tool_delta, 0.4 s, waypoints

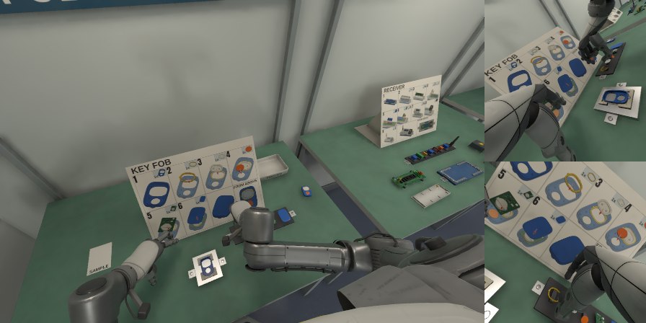R -13 673 337, 0 100 0, -36 0 93, 15, tips 16 29 122, 18 73 123, 7 47 80, -11 43 71. L -238 662 219, 5 98 20, -24 20 -95, 104, tips 9 10 133, 26 -112 135, 6 -113 135, -12 -43 77. Base. Camera 1522, 0 72 70, 100 0 0

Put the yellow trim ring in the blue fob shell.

R500498505501500500501t500500500i500499500m500500500r500500499 L500500500t500500500i500500500m500500500r501500494 B500500500
